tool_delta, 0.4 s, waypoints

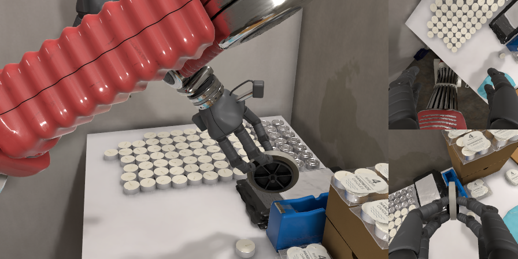R 115 417 681, 60 80 2, -16 14 -98, 11, tips 19 -14 145, 18 14 145, -18 14 145, -18 -15 145. L -173 276 816, 0 100 0, 83 0 -56, 126, tips 18 74 147, 18 -74 147, -18 -74 147, -18 74 147. Camera 1323, 0 47 88, 100 1 0

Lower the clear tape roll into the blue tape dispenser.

R560505552516515456489t500503498i500492497m500492497r500509497 L500500500500500500500
